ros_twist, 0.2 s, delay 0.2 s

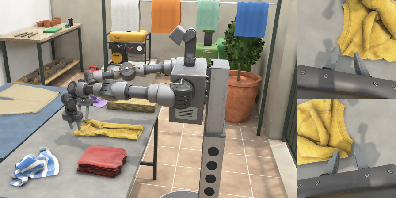R 717 -79 50, 0 32 -95, 100 1 0, 38. L 703 80 50, 0 -29 -96, -100 0 0, 39. Base. Camera -21 1690 923, 16 -92 -37, -98 -18 1

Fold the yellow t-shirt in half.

right_twist: {linear: {x: 0.000, y: 0.003, z: -0.046}, angular: {x: 0.00, y: 0.00, z: 0.00}}
right_gripper: {position: 0.038}
left_twist: {linear: {x: -0.001, y: -0.002, z: -0.045}, angular: {x: 0.00, y: 0.00, z: 0.00}}
left_gripper: {position: 0.039}
cmd_vel: {linear: {x: 0.000, y: 0.000}, angular: {z: 0.00}}
